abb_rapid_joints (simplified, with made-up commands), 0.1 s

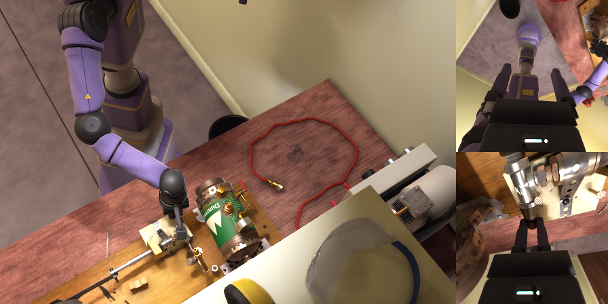R joints 29 62 -40 62 69 -71 -133, 306 -428 92, 1 -3 -100, -82 -57 1, 15. L joints 134 -13 -128 24 149 -112 34, 377 -10 520, 0 0 -100, 0 -100 0, 68. Torso joints 531. Camera 484 -860 1281, -6 48 -88, 97 22 5
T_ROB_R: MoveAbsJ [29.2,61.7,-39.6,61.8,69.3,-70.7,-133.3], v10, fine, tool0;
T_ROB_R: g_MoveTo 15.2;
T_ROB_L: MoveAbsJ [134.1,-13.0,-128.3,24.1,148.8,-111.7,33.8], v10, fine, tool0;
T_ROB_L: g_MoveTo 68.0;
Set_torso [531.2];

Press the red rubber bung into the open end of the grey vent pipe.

T_ROB_R: MoveAbsJ [28.7,62.1,-39.6,62.6,68.8,-69.8,-132.6], v40, fine, tool0;
T_ROB_R: g_MoveTo 0.0;
T_ROB_L: MoveAbsJ [134.0,-13.2,-128.3,23.7,148.7,-111.9,33.7], v20, fine, tool0;
